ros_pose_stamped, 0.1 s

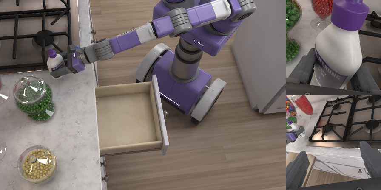R 181 -420 1226, 85 -20 -48, -36 -89 -26, 94. L 717 -264 1007, 65 -65 -40, -71 -70 0, 59. Camera 1088 405 2085, -40 -26 -88, -60 80 4
right_pose: {position: {x: 0.1811, y: -0.4196, z: 1.2256}, orientation: {x: -0.830, y: 0.229, z: -0.508, w: 0.018}}
right_gripper: {position: 0.0940}
left_pose: {position: {x: 0.7168, y: -0.2638, z: 1.0073}, orientation: {x: 0.771, y: -0.322, z: 0.507, w: 0.212}}
left_gripper: {position: 0.0595}

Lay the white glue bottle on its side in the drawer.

right_pose: {position: {x: 0.1808, y: -0.4193, z: 1.2257}, orientation: {x: -0.830, y: 0.229, z: -0.508, w: 0.018}}
left_pose: {position: {x: 0.7118, y: -0.2503, z: 1.0077}, orientation: {x: 0.770, y: -0.349, z: 0.496, w: 0.200}}
left_gripper: {position: 0.0498}
